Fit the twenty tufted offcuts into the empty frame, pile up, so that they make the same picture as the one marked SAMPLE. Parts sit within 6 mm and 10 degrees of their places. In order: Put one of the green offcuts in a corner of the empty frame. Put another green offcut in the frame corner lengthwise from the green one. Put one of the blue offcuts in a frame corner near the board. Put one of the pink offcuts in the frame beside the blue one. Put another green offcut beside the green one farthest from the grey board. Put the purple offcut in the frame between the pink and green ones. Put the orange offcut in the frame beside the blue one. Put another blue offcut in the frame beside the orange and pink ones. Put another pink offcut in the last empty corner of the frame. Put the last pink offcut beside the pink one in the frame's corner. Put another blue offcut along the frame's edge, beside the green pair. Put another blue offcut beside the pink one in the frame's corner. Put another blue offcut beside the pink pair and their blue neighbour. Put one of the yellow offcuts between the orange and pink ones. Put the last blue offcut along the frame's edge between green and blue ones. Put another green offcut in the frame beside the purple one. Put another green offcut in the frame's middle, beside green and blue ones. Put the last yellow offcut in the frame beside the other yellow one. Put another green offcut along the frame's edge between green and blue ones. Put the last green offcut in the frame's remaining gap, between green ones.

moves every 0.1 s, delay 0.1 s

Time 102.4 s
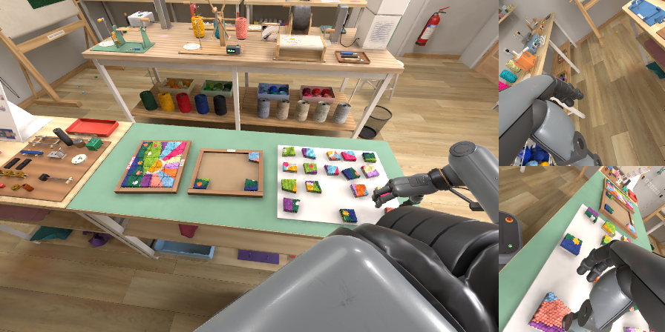C550 R621643322500600500402500519061t517508624i527586625m506585624r487540567e612579243 L343581259500600500599500514096t517513622i529394623m506393625r482393621e388530172 E469550

R513504493
R505502497
hold
hold
R500506500500501499500t500502500i500497500m500497500
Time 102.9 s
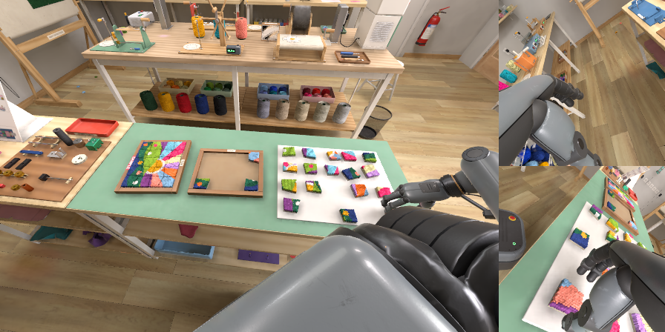C550 R626645319500600500402500519061t517508624i527586625m506585624r487540567e612579242 L343581259500600500599500514096t517513622i529394623m506393625r482393621e388530172 E469550

R500512500i500499500m500499500
R500514500t500507500i500497500m500497500r500500498
R500511500t500500499i500499500m500499500r500499500
R500506500t500503500i500497500m500497500r500500499
Rt500499500i500499500m500499500r500500501
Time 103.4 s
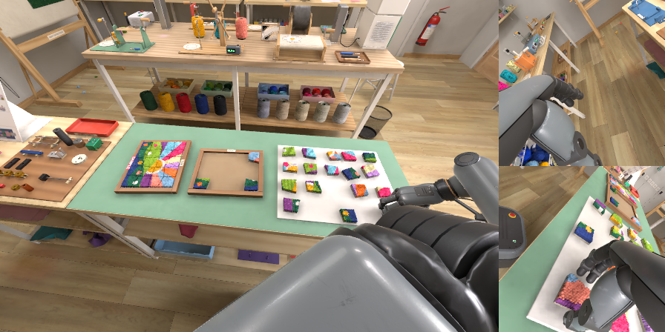C550 R626650319500600499402500520055t517512623i527583625m506583624r487540566e611581243 L343581259500600500599500514096t517513622i529394623m506393625r482393621e388530172 E469550

Rm500501500
Rt500499500m500501500
R500500500499500500500t500503500i500497500m500497500
Rt500508500i499492500m500491500
Rt500512500i499488500m500488500
Rt500511500i499489500m500489500
